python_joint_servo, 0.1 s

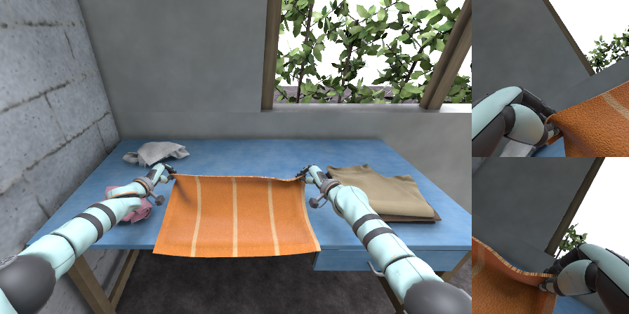R joints 58 25 -15 38 112 -17 -53, 783 -219 914, 61 41 -68, 74 0 67, 0, tips 14 39 105, 19 44 106, 3 41 105. L joints 67 33 -53 34 10 12 69, 790 218 916, 61 -41 -68, -74 0 -67, 0, tips 11 -38 103, 19 -45 105, 3 -43 104. Torso joints 239. Base. Head 0 24. Camera 158 0 1387, 85 0 -53, 0 -100 0
right.servo_j([1.016, 0.437, -0.267, 0.670, 1.952, -0.305, -0.928])
right.gripper.move(0.000)
right.move_thumb(0.014, 0.039, 0.105)
right.move_index(0.019, 0.044, 0.106)
right.move_middle(0.003, 0.041, 0.105)
left.servo_j([1.161, 0.577, -0.918, 0.593, 0.169, 0.213, 1.196])
left.gripper.move(0.000)
left.move_thumb(0.011, -0.038, 0.103)
left.move_index(0.019, -0.045, 0.105)
left.move_middle(0.003, -0.043, 0.104)
torso.move(0.239)
base.move(0.000, 0.000, 0.000)
head.move(0.002, 0.422)

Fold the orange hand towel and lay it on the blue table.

right.servo_j([1.009, 0.447, -0.289, 0.690, 1.939, -0.292, -0.899])
right.move_thumb(0.019, 0.079, 0.076)
right.move_index(0.013, 0.013, 0.087)
right.move_middle(0.005, 0.026, 0.096)
left.servo_j([1.153, 0.585, -0.912, 0.615, 0.172, 0.201, 1.195])
left.move_thumb(0.019, -0.073, 0.078)
left.move_index(0.015, -0.019, 0.089)
left.move_middle(0.005, -0.031, 0.097)
